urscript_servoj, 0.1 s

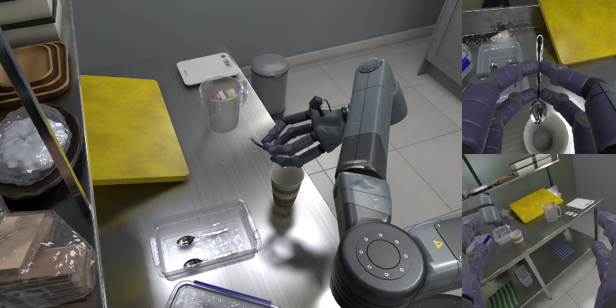R joints 5 27 17 137 -89 73 -100, 474 -92 416, 48 86 -15, 82 -50 -29, 151, tips 22 -87 176, 22 87 176, -22 87 176, -22 -87 176. L joints -37 88 38 129 -151 108 9, 503 546 228, 28 83 -48, 95 -30 2, 0, tips 22 8 175, 22 -8 175, -22 -11 176, -22 10 176. Torso joints 649. Camera -69 827 874, 66 -20 -72, -33 -94 -3
servoj([0.0798, 0.4759, 0.3054, 2.3963, -1.5541, 1.2706, -1.7512]) # right
rq_move(0) # right
set_thumb([0.022, -0.087, 0.176]) # right
set_index([0.022, 0.087, 0.176]) # right
set_middle([-0.022, 0.087, 0.176]) # right
set_ring([-0.022, -0.087, 0.176]) # right
servoj([-0.6372, 1.5315, 0.6618, 2.2535, -2.6388, 1.8873, 0.1564]) # left
rq_move(255) # left
set_thumb([0.022, 0.008, 0.175]) # left
set_index([0.022, -0.008, 0.175]) # left
set_middle([-0.022, -0.011, 0.176]) # left
set_ring([-0.022, 0.010, 0.176]) # left
set_torso([0.649])

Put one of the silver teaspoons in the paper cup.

servoj([0.0807, 0.4760, 0.3059, 2.3948, -1.5525, 1.2715, -1.7518]) # right
servoj([-0.6125, 1.7048, 0.5656, 2.2415, -2.5706, 1.8970, 0.2938]) # left
set_thumb([0.022, 0.006, 0.174]) # left
set_index([0.022, -0.005, 0.174]) # left
set_middle([-0.022, -0.006, 0.174]) # left
set_ring([-0.022, 0.006, 0.174]) # left
